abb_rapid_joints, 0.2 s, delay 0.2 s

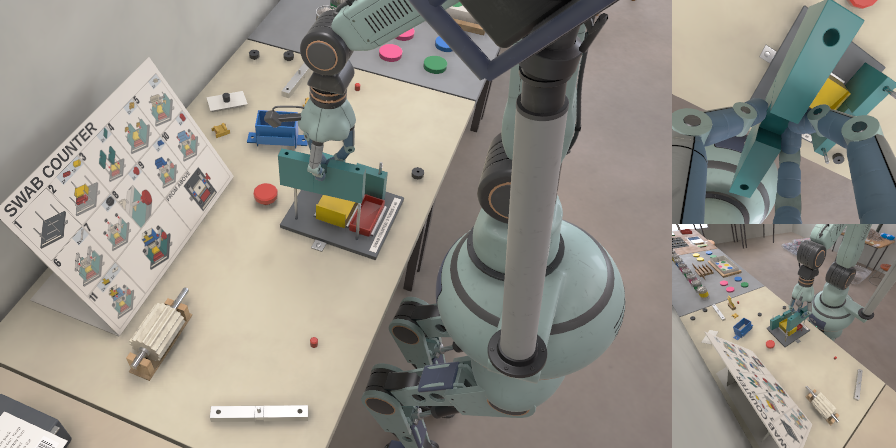R joints -4 -10 132 2 47 91, 287 29 189, 1 4 -100, 3 -100 -4, 11, tips 0 -22 146, 7 8 142, -3 8 143. Torso joints 208. Base. Camera -32 784 1013, 23 -60 -77, -92 -39 2
MoveAbsJ [-4.1,-9.7,131.9,1.8,46.8,90.9], vmax, fine, tool0;
g_MoveTo 11.3;
Set_thumb [0.0,-21.8,145.7];
Set_index [7.2,7.7,141.6];
Set_middle [-2.9,8.0,143.3];
Set_torso [207.6];
Set_base [0.0,0.0,0.0];

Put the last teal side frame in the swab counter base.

MoveAbsJ [-2.4,-9.8,133.1,2.1,46.2,91.2], vmax, fine, tool0;
g_MoveTo 20.4;
Set_thumb [0.0,8.4,127.8];
Set_index [-15.9,-9.6,120.8];
Set_middle [23.7,-13.5,115.2];
